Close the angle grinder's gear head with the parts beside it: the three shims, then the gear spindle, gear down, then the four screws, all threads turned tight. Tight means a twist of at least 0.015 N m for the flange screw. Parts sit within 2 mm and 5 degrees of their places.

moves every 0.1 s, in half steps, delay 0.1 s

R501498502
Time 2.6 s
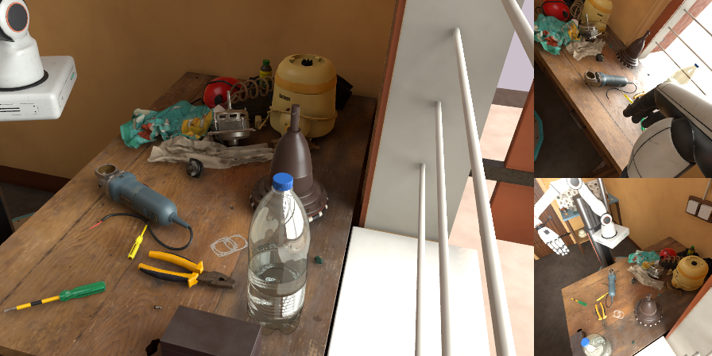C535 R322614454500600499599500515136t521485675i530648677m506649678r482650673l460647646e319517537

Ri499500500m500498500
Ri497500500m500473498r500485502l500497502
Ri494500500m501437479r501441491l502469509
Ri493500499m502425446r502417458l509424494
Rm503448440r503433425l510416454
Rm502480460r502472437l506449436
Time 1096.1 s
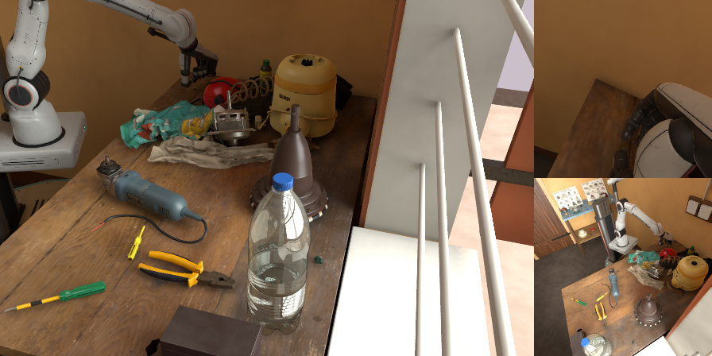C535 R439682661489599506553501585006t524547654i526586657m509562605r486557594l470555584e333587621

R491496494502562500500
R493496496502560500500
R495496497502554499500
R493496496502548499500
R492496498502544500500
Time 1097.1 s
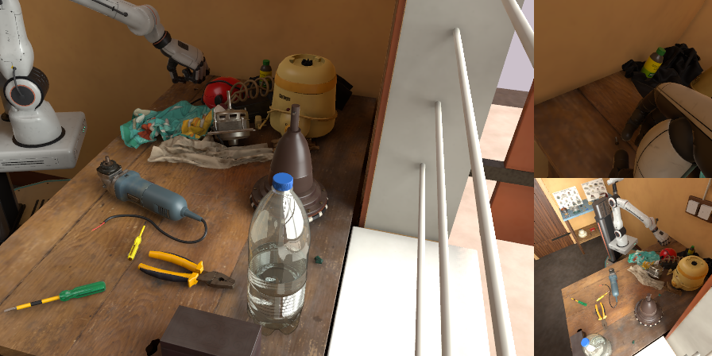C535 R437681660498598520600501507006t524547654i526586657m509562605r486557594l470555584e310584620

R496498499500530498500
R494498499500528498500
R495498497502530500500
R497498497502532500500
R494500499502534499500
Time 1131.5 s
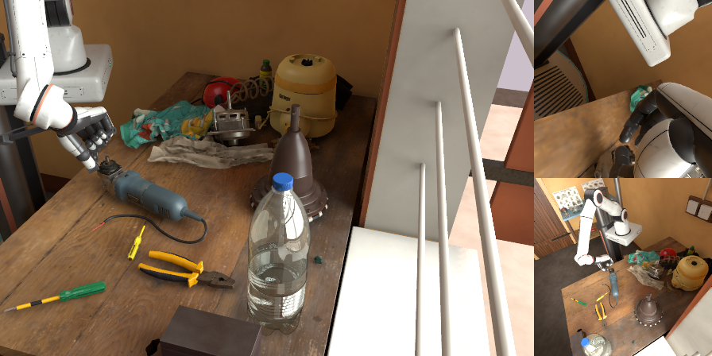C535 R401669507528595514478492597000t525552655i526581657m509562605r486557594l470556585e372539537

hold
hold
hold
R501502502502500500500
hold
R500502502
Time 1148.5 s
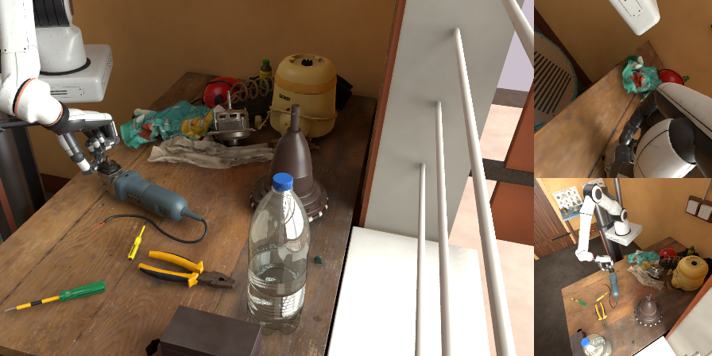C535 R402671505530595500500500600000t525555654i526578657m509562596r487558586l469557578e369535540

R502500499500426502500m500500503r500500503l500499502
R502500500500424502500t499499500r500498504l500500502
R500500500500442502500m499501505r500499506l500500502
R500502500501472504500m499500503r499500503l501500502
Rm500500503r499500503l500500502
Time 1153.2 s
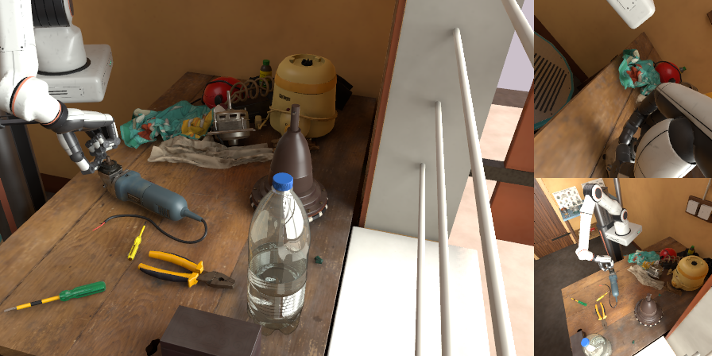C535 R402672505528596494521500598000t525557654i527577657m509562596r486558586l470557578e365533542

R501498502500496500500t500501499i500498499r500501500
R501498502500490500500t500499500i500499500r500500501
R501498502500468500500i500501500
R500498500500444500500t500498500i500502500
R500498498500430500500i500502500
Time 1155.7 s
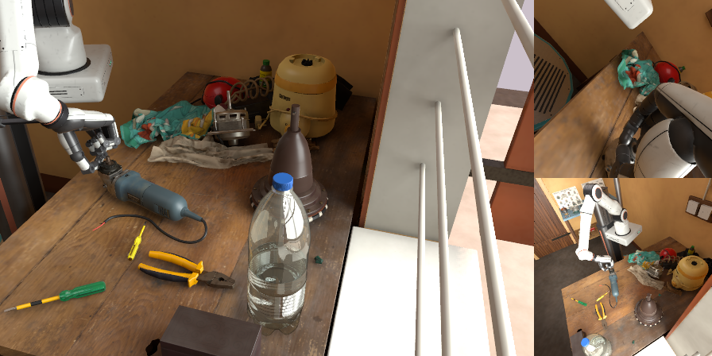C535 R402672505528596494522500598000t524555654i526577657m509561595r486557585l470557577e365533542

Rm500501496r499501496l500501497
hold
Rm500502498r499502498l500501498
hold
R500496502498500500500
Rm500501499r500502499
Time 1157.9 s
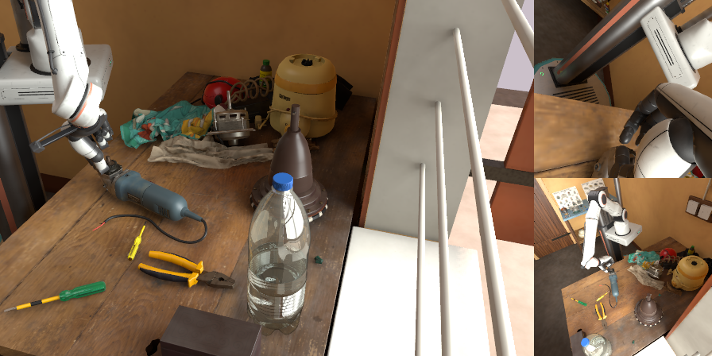C535 R402671505524596518440500580000t524553655i526581657m509562604r486557593l469556582e379539539

hold
R500500502m500500501r500500501
hold
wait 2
R500498502500502500500t500505500i500494500
R500498500500508500500
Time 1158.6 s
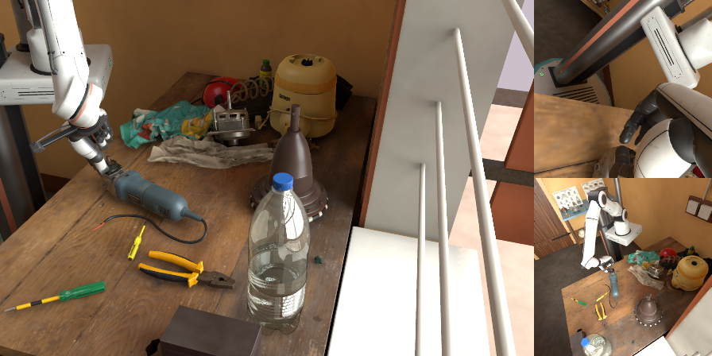C535 R402671505524596518441500581000t524554655i526579658m509561605r486557594l470555584e379539539

R500500502500532502500t500505500i501495499
R499500506500558500500t501501499i501497498
R497498505498570500500t501502497i501495496m500500498r500500497l500500498
R499498506498576500500t501505497i501493496m500499495r500500496l501500496
R499498506500576498500t501506497i501494496r500500496l501501496
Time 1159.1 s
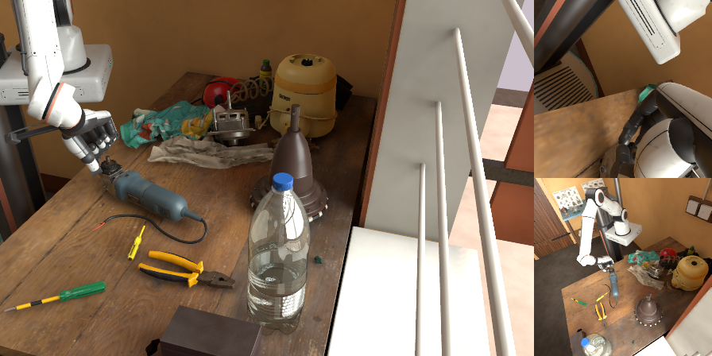C535 R402672505528596503489500599000t524556654i526577657m509561603r486557591l470555582e371536540

R499496504500570498500m500500495r500500496l501501496
R500496502499544498500m500500495r500500496l501501496
Rm500500496r500501496
R500496502m500500496r499501496l500501497
Rt501504498i501495497m500500496r499501496l500501497
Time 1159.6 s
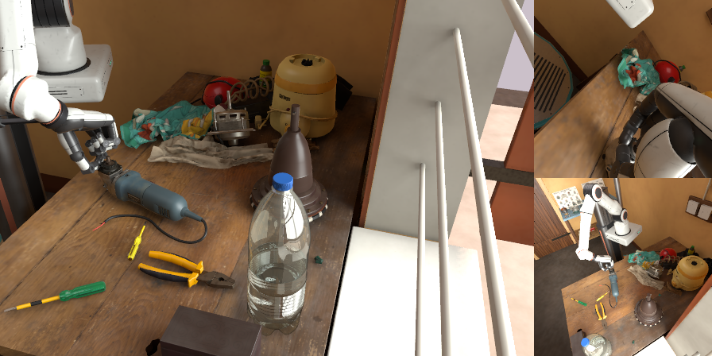C535 R402672505528596493522500598000t524556655i526577657m510561595r486557585l470557576e365532542

Rt501503499i501496498m500501496r499501496l500501497
Rt500502499i500497498m500502498r500502498l500501499
R500496502m499502501r500502500l500500501
R500494502r500501502
Rm500500502l501499502
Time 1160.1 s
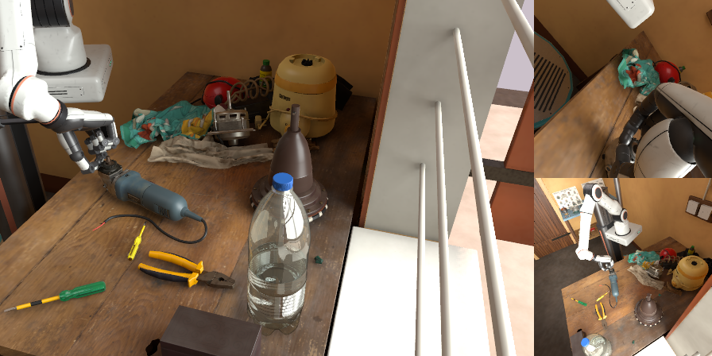C535 R402671505528596493522500598000t524556655i526578658m509563593r486559583l469558575e365532542

Rm500500502
hold
Ri501496498m500500501
Rt500501499i500498499
R501498502500498500500t500501500i500501500m500500499
R500498502500480500500t500499500
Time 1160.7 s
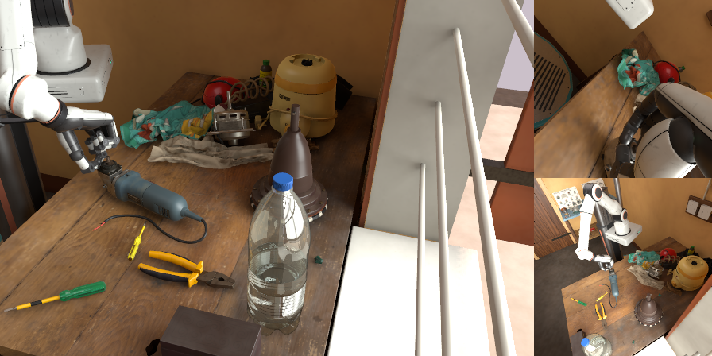C535 R402671505529596493522500598000t524556655i526577657m509563594r486559584l470557576e365532542

R500500502500452500500t500498500i500502500
R500500500500432500500t500497500i500503500
R500500498501426502500m500500502r500499501l500500501
R501500496501426502500t500499500m500498505r500499503l500498503
R503502497500424502500m500498506r500500505l501497504
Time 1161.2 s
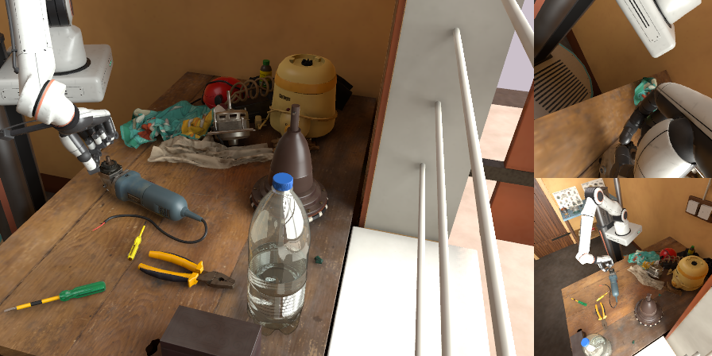C535 R402671505528595509469500595000t524553655i526581657m509563595r486559584l469557577e374538539

R502500499500442502500m500498506r500500505l501498504
R501500502500474502500m500499504r499501504
R500500502500494502500m500500503r500500503l500500502
Rm500501503r500500503l500500502
Rt500501500r500499502l500500502
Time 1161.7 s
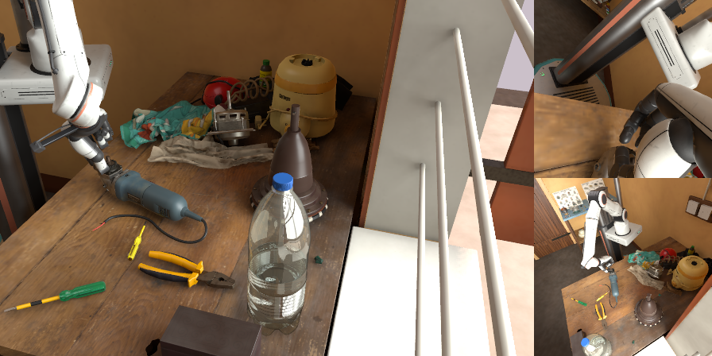C535 R402671505523596518440500580000t524553655i526581657m509560602r486559591l470555582e379539539

Rm500501502l501501502
Rm500501501r500499501
R500500502
hold
Ri500499499
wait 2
R500500502500502500500t500505500i500495500m499500501
R500500502500508500500
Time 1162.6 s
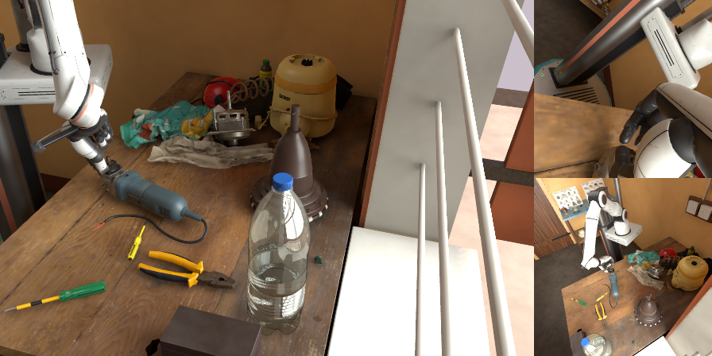C535 R402671505523596518440500580000t524554655i526580657m509561605r486557593l470556584e379539539

R500498502500534500500t500505500i501495500
R499498506498560500500t500501499i500499499m500501500
R497498505498572500500t501503497i501496497m500501498r500500498l500500498
R499498506500574498500t501505496i501494496m500500495r500500496l500500496
R499498504500576498500r500500496l501501496
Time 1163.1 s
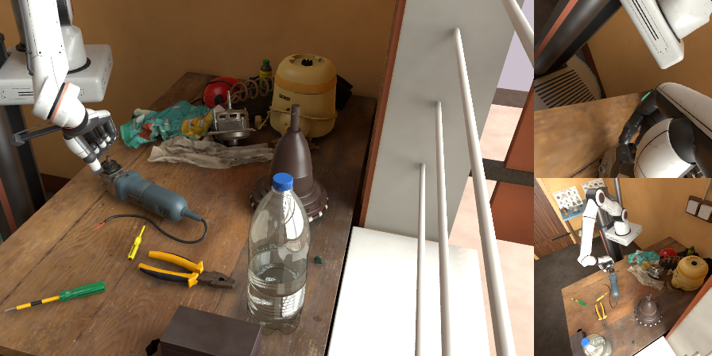C535 R402672505528596505482500598000t524556655i527577657m509562604r486557592l470556583e370536539

R499496504499570498500t501506497m500500495r500500496l501501496
R499496504499544498500m500500496r500500496l501501496
Rm500500496r500501496
Rm500500496r500501496l500501497
R500496502500500500500m500500496r500501496l500501497
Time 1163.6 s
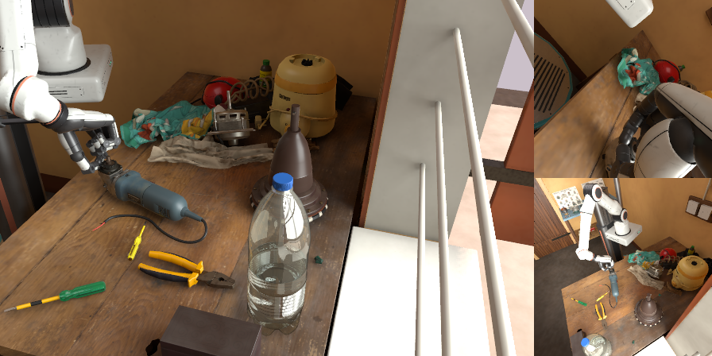C535 R402672505528596493522500597000t524556655i527577657m509562596r486558585l470557577e365532542

Rm500500496r499501496l500501497
Rm500501496r499501497l500501497
hold
Rm500502498r500502498l500501499
hold
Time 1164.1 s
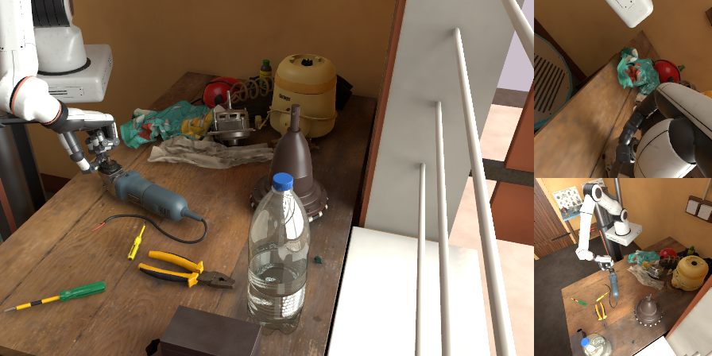C535 R402672505528596494523500597000t525556655i526577657m509564590r486560580l469559572e365532542

R498494501
hold
hold
hold
R500496502500498500500t500503498i500497498
R500496502500492500500t499500500i500499500
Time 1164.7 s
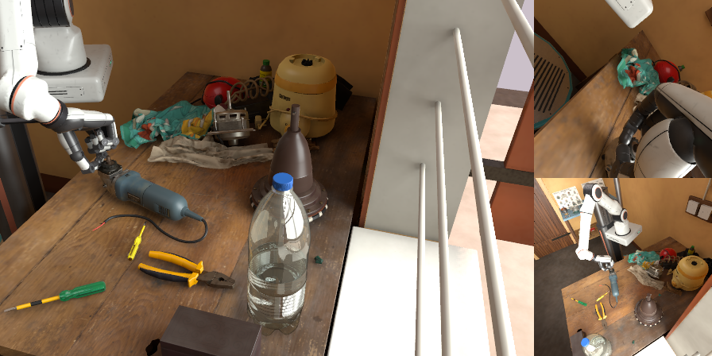C535 R402671505528596494522500598000t524556655i526577657m509564589r486560580l469559572e365532542

R500496502500466500500t500499500i500501500
R500496500500440500500t500498500i500502500
R500500498500428500500t501498500i500503500
R500502498500424500500m500499502r500499501l500499501
R500500498500424502500t500499500m500499507r500500505l501497504
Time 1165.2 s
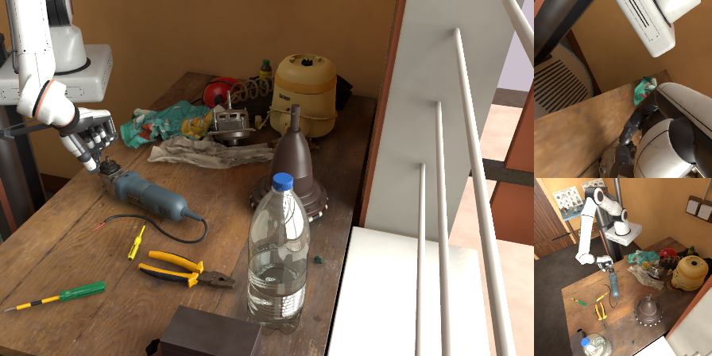C535 R402671505529595509470501595000t525554655i526580657m509564590r486560580l469559573e373537539

R502500499500430502500m500499508r500498505l501496505
R502500500501456502500m500499506r500498510l501498507
R502500500501484502500m500500503r500498507
R500500502m500500503r500499506l501499503
Rm500500503l501500502
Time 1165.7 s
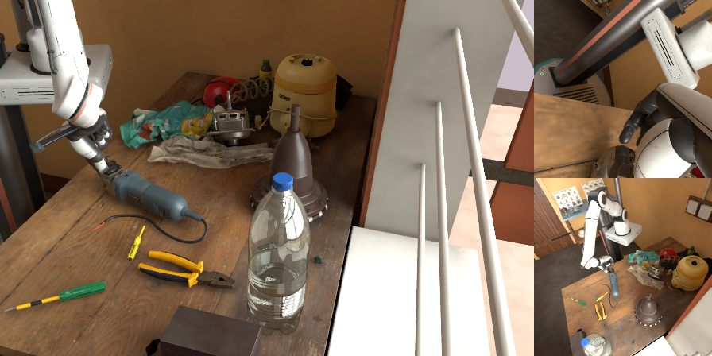C535 R402671505524595518440500580000t525553655i526580657m509562599r486557591l470555581e379539539

Rt499500500m500500503l500500502
Rm500500503
R501500502m500500503l500500501
R501502502t499500499
hold
hold
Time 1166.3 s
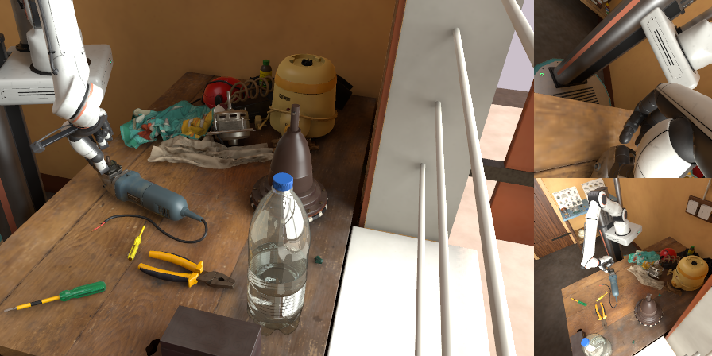C535 R402671505523596518440500580000t525554654i526580657m509562604r486557593l469555583e379540539

hold
Rt500504501i500494500m500500502r500500501l501500502
R500500502498508501500
R499500504498534501500i501495499
R499498506500560500500t500500499i501498498
R499498504500572498500t500502498i500496498m500500498r500500499l500500498
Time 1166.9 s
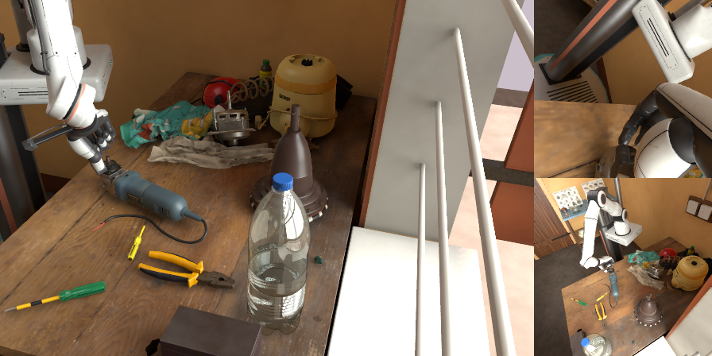C535 R402672505526596511461500592000t525555655i527577657m509562605r486557594l470555585e375538539

R499498504499576498500t501505497i501494497m500499495r500500496l501500496
R499498504499576498500t501506497i501494497
R499496504500572498500m500500495r500500496l501501496
R499496504500544498500m500500495r500500496l501501496
Rm500500496r500500496
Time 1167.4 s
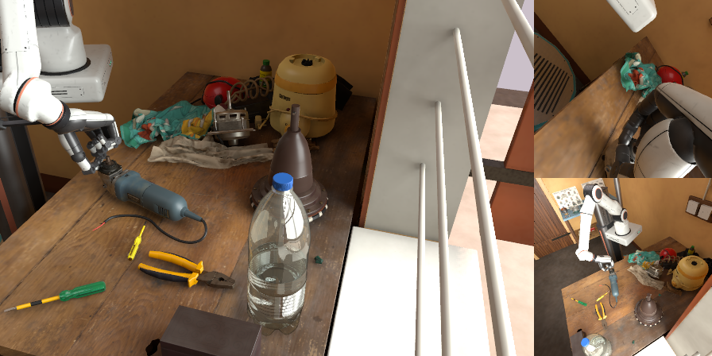C535 R402672505528596494523500597000t525555655i527576657m509561598r486557588l471556579e365532542

Rm500500496r500501496l500501497
Rt501505497i501496497m500500496r499501496l500501497
R500496502500500500500t500503498i500497498m500500496r499501496l500501497
Ri500498499m500502498r499502498l500501498
Rt500501499i500499499m500501500r500501500l500501500
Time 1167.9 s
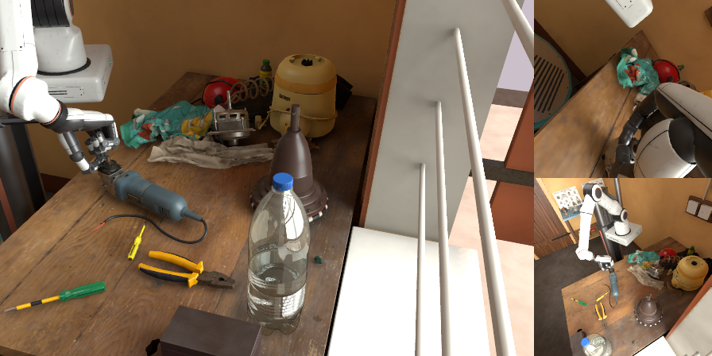C535 R402672505528596494523500597000t524555655i526576657m509562592r486558582l470558574e365532542

R498498501498498500500t501500500i501500500m500499502r500499502l500499502
R498498500498480500500t500499500i500501500m500499502
R498498500500452500500t500498500i500502500
R500498498502434500500t500497500i500502500l501500500
R500500498500430500500t500499500i500503500m500500503r500500502l501500502
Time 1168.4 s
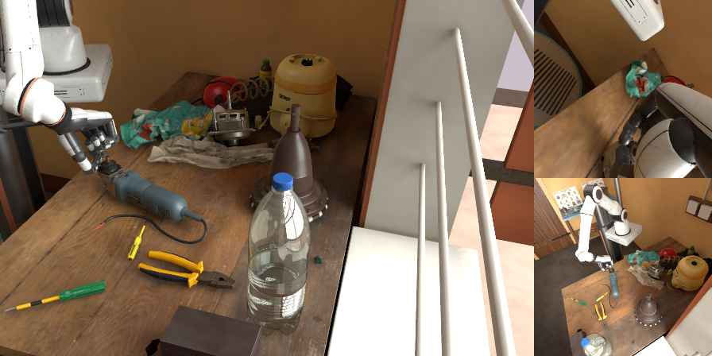C535 R402671505530595502493500600000t524553655i527578657m509562594r486557584l469557576e369535540

R502502499500428502500i499502500m500500507r500501505l501499505
R502500499500426502500m500500508r500500506l500499505
R502500499500442502500m499500507r500501505l500499505
Ri500500499m499500503r500500503
R500500502500494502500m500501503r500500503l501500502
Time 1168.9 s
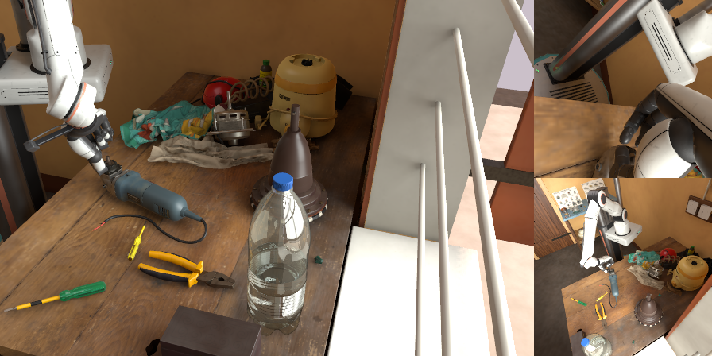C535 R402672505525595516443500582000t525553655i526581657m509561603r486557591l469555583e378539539

Rm500501502l501500501
hold
Rt500505500i501495500l500500501
R500498502500502502500
R500498502500520502500t500505500i500495500
R499500504500548500500t500501499i500499499
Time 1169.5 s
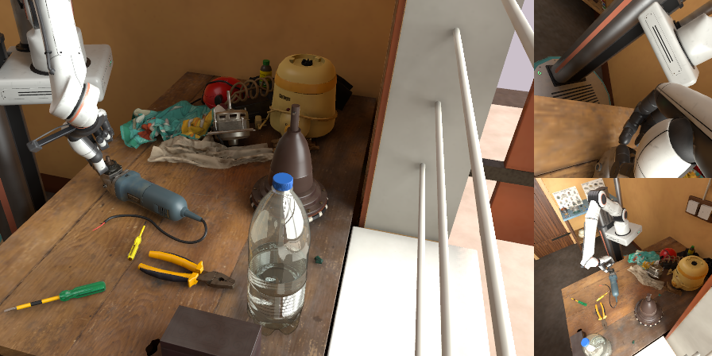C535 R402671505524596516445500584000t525556655i527578657m509562605r486557593l470555585e377539539

R497500503500566498500t500502498i500497498m500500498r500500498l500500498
R499498506500570498500t501504497i501495497m500500495r500500496l501500496
R499498506500572500500t501505497i501494497r500500496l501501496
R499496506498572500500t501506497m500500495r500500496l501501496
R499496504499556498500m500500496r500500496l501501496
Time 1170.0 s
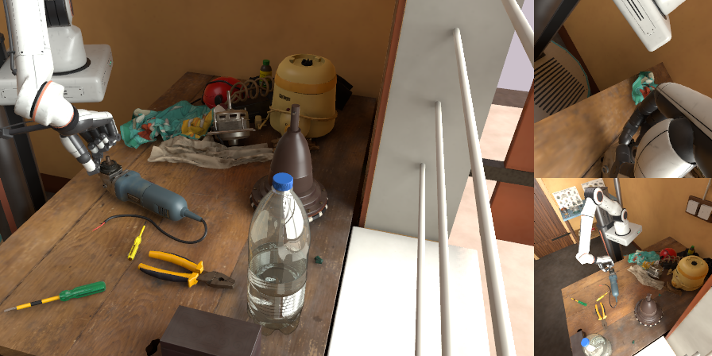C535 R402672505528596499505500600000t525556655i527577657m509562600r486557589l470556581e367533541

R499496504500528498500m500500496r500500496
R498496501500508498500m500500496r499501496l500501497
Rm500500496r499501496l500501497
R500498502m500500496r500501496l500501497
Rm500500496r500501497l500501497
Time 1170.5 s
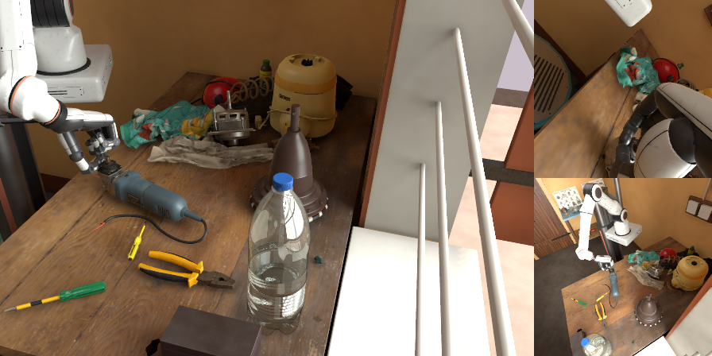C535 R402672505528596493524500597000t525556655i526577657m509562593r486558583l470558575e365532542

R500498502500498500500t500503498i500497498m500500499r500501500l500500499
R500498502500496500500t500500501i500499500m500500502r500500502l500499502
R500498502500480500500t500499500i500501500r500499502
R500498502500454500500t500498500i500502500m500500502
R500498500500434500500t500497500i500503500
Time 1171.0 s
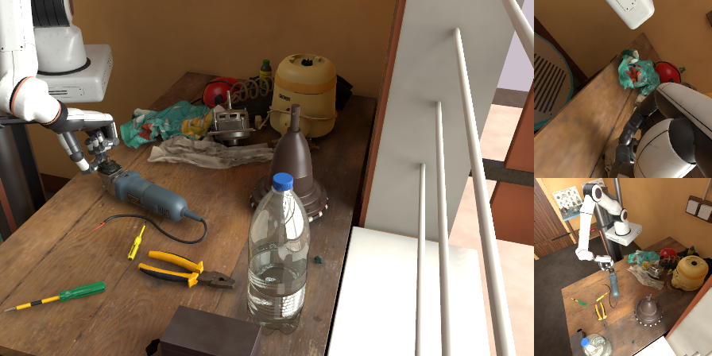C535 R402671505529596496513500599000t524555655i526578657m509562593r486558583l469557575e367534541

R500500498500426500500t500498500m500500503r500500502l501500502
R501500496500426500500m500498505r499501505l501499505
R502500499500426502500m500498506r500500505l501499505
R502500499500442502500m500498505r500500505l500499506
R502500500499474504500m500500503l500499503
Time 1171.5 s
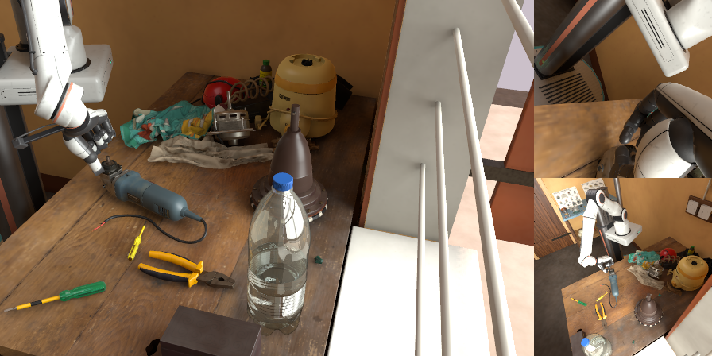C535 R402671505526595515448501585000t524553655i526580657m509560599r486558589l470556580e378539539

R500500502m500501503r500500503l500500503
Rr500500503
R500498502500500500500m500501503l501500501
hold
Rm499501502
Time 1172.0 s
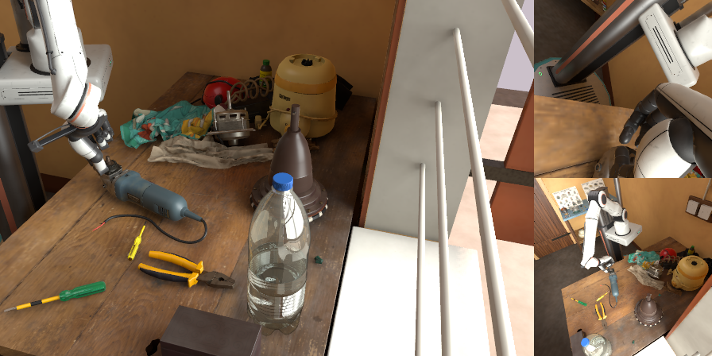C535 R402671505524596517442500582000t524553655i526580657m509561604r486557593l470556584e378539539

Rt500506500i500494500
R500500502500502500500m500501501
R500500502500520500500t500505499i500495499
R499500504500548500500t500501498i500498498
R499498506500566500500t500503497i501496497m500500498r500500498l500500498
R499498506500574500500t501505497i501494496m500499495r500500496l501500496
